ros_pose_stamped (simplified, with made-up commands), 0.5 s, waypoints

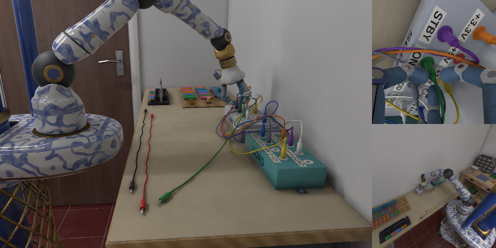R 656 214 941, 34 0 -94, 94 0 34, 18, tips 0 -16 132, 15 9 134, -15 9 134. Base. Camera 361 -862 1215, 8 95 -31, 100 -8 0
pose: {position: {x: 0.6558, y: 0.2139, z: 0.9407}, orientation: {x: 0.696, y: 0.697, z: 0.122, w: 0.121}}
gripper: {position: 0.0177}
thumb: {thumb_x: 0.0000, thumb_y: -0.0160, thumb_z: 0.1322}
index: {index_x: 0.0150, index_y: 0.0086, index_z: 0.1336}
middle: {middle_x: -0.0150, middle_y: 0.0086, middle_z: 0.1339}
base: {forward: 0.0000, left: 0.0000, turn_left: 0.000}

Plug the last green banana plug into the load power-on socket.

pose: {position: {x: 0.5885, y: 0.1675, z: 0.9968}, orientation: {x: 0.638, y: 0.764, z: 0.047, w: 0.081}}
gripper: {position: 0.0290}
thumb: {thumb_x: 0.0000, thumb_y: -0.0212, thumb_z: 0.1323}
index: {index_x: 0.0199, index_y: 0.0117, index_z: 0.1328}
middle: {middle_x: -0.0188, middle_y: 0.0111, middle_z: 0.1329}
